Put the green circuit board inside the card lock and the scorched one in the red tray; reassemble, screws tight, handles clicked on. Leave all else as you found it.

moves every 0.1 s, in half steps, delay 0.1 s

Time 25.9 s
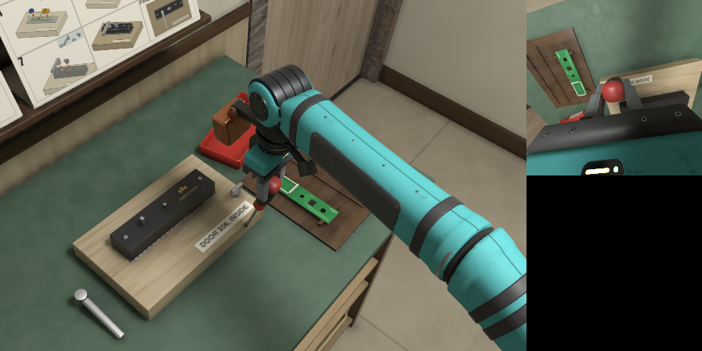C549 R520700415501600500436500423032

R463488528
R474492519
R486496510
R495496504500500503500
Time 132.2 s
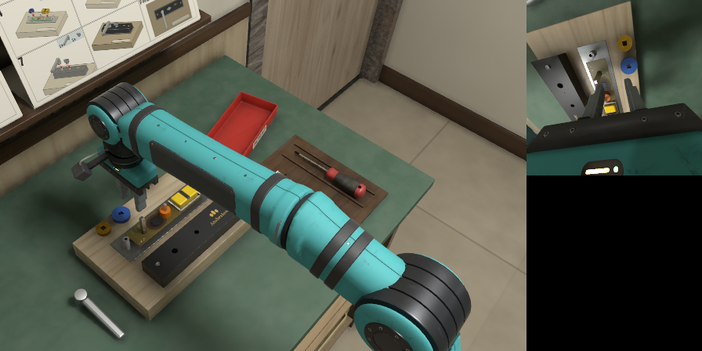C549 R458718419500600500423500564036

R556532518
R532540511
R513530502
R506514499
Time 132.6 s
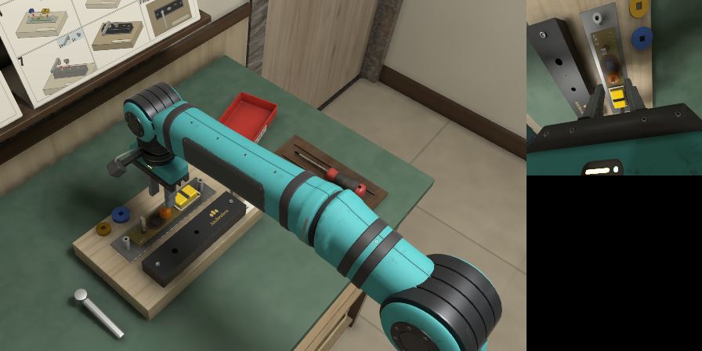C549 R469722423500600499423500564036

hold
hold
hold
R501510498
R501520498
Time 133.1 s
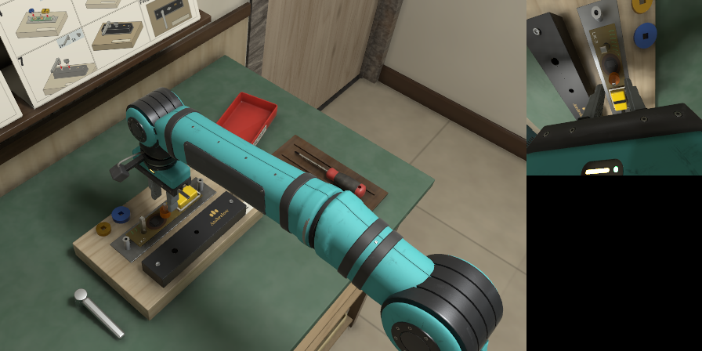C549 R470724423500600500423500564036

R503534500
R503538500
R503536500
R501526498
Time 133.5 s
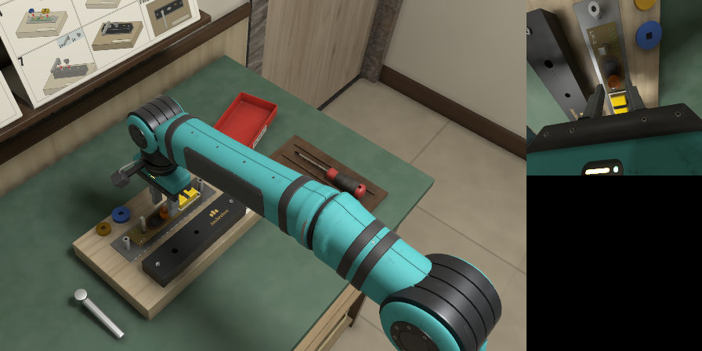C549 R470729423500600500423500564036

R501514498
hold
R501500498
R501498498500500500464
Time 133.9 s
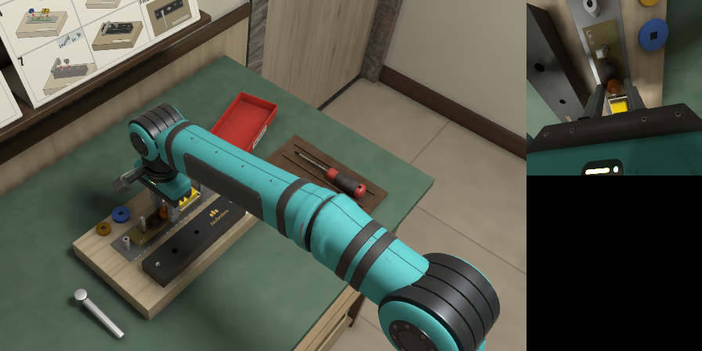C549 R470733423500600500423500564036

hold
hold
hold
hold
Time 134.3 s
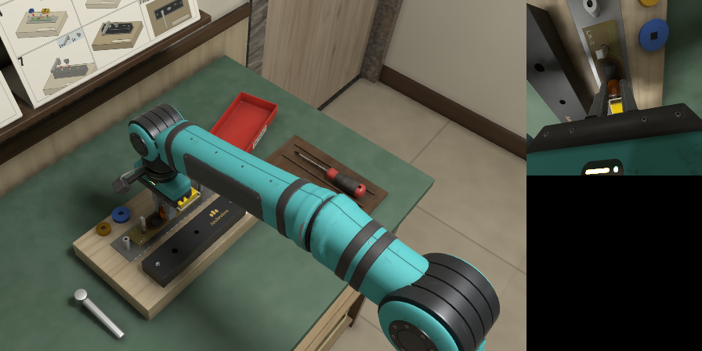C549 R470733423500600500423500564021

hold
R501480498
R501458498
R501424498
R500404500
R495406504
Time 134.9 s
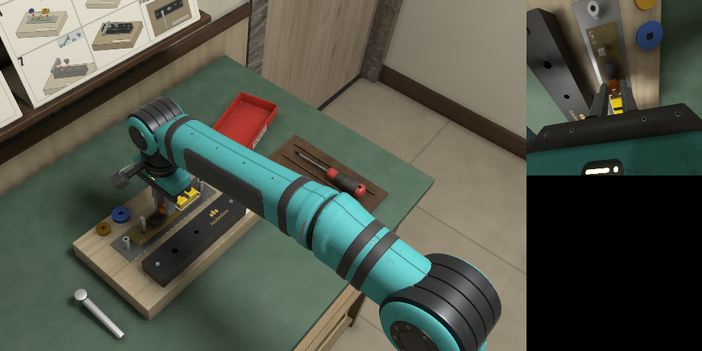C549 R470728423500600500423500564021

R486428510
R469470519
R453512528
R443554535
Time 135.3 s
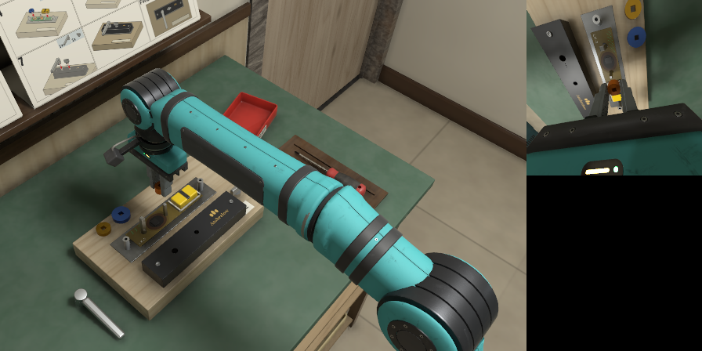C549 R468715424500600500423500564021

R440580536
R456590527
R471586516
R488564506
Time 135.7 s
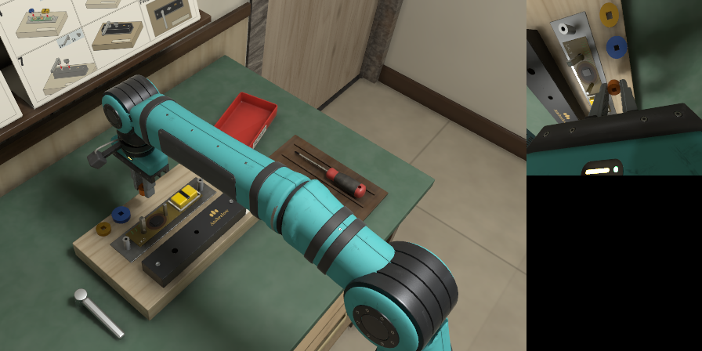C549 R458727431501600499423501564021

R497544500
R501522498
hold
hold
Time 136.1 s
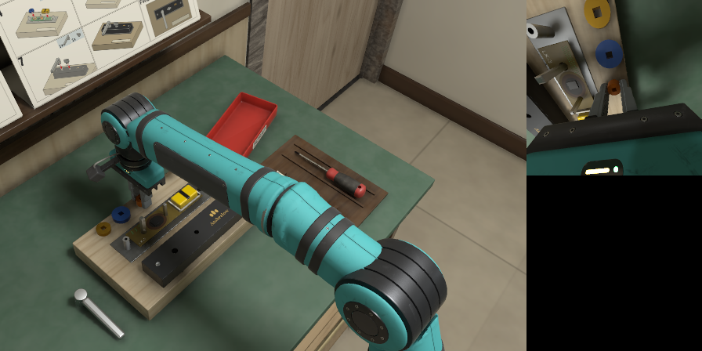C549 R456736432500600500423500564021

hold
R503498500500500500515
hold
hold
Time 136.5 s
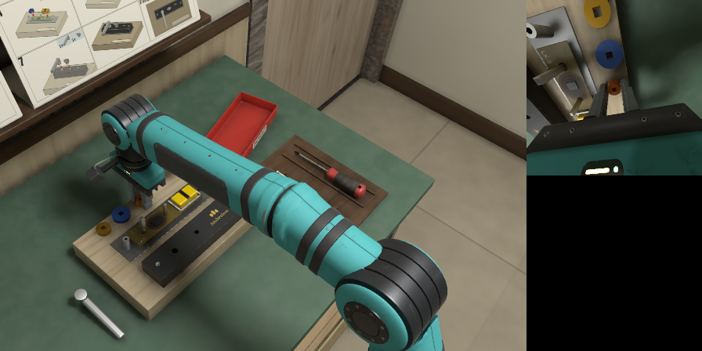C549 R456736432500600500423500564034

R501498498
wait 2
R503482500
R506466499
R519448501
R535440503502500501508
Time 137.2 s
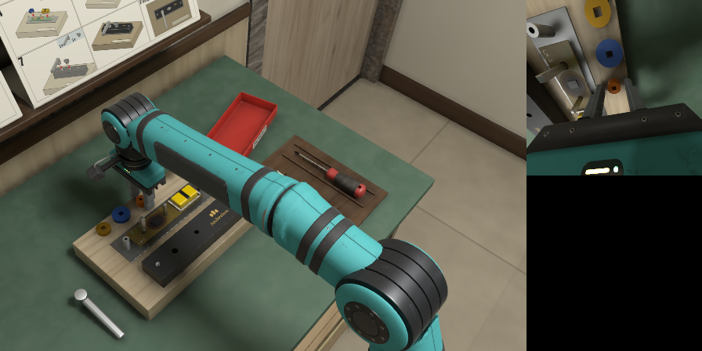C549 R457734432500600500423500564036

R564446507
R586458507500500500500
R596472507
R589484507
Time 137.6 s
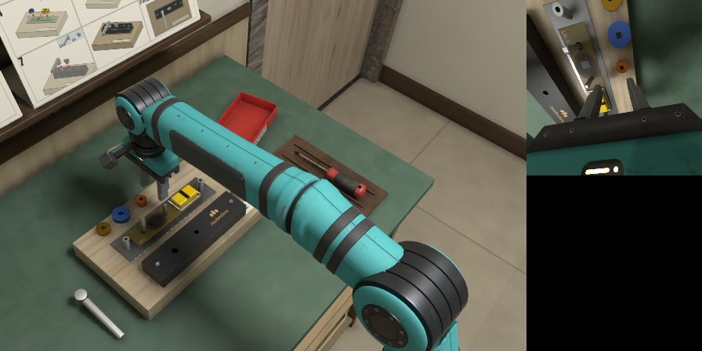C549 R465726432500600500423500564044

R565494505
R542502503
R520504500
hold
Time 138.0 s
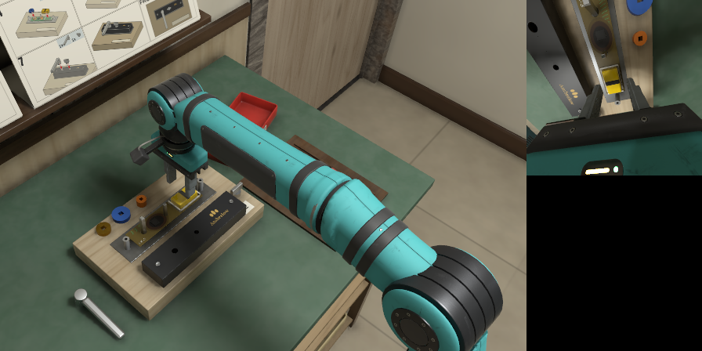C549 R478724433500600500423500564044

hold
R501498498
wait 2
R501514498
R501530498
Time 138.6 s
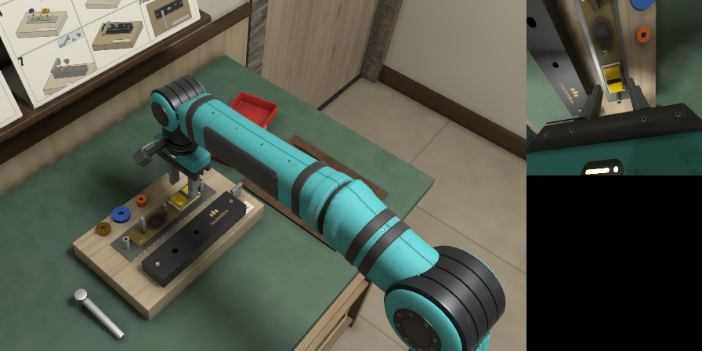C549 R479725433500600500423500564044

R501538498500502500500
R501534498
R501520498
hold
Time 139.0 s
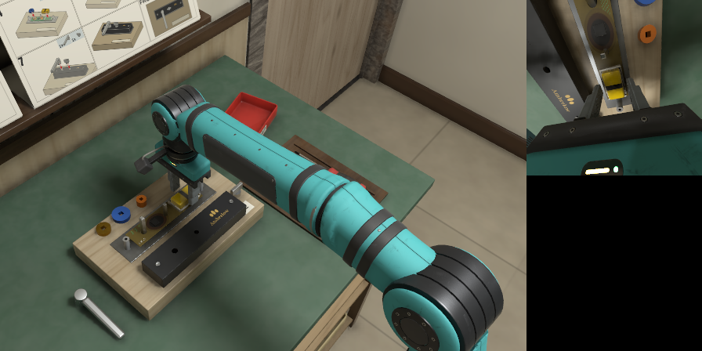C549 R479731433500600500424500565044

hold
hold
R501498498500500500460
R501498498500500500460
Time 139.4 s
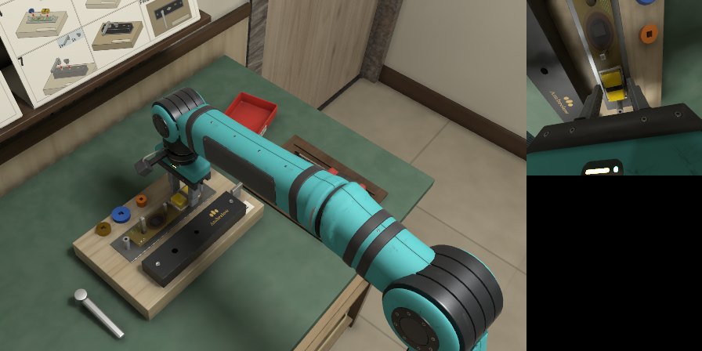C549 R479732433500600500424500565042

R501498498500500500468
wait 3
R501480498
R500458500
R499430502
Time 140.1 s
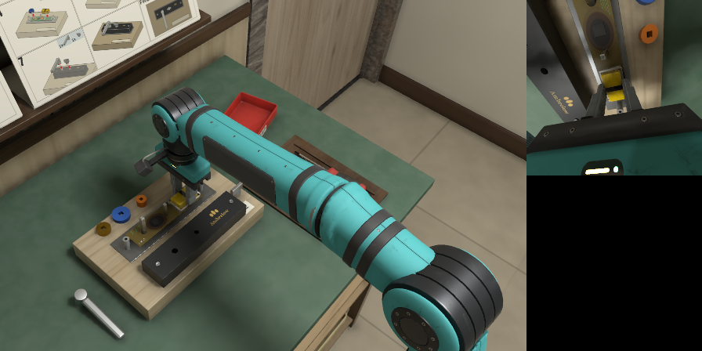C549 R479732433500600500424500565029

R494416505
R476432517
R456464530
R438512542500498500500
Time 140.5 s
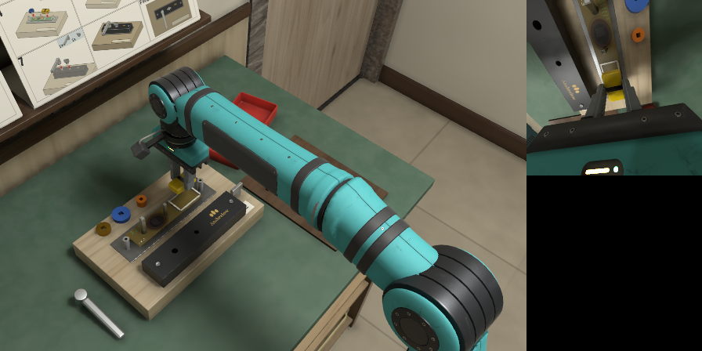C549 R477720435500600500424500565029

R434548544
R448572534
R469580519
R488564506
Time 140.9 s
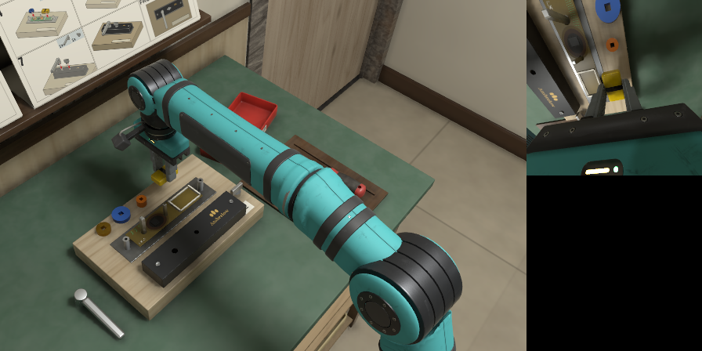C549 R467725442501600499423501564029

R497544500
R501520498
hold
hold
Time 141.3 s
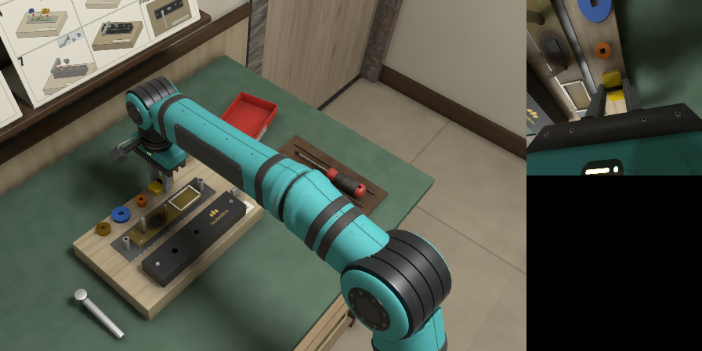C549 R465735443500600500423500564029

hold
R500500500500500500515
hold
hold
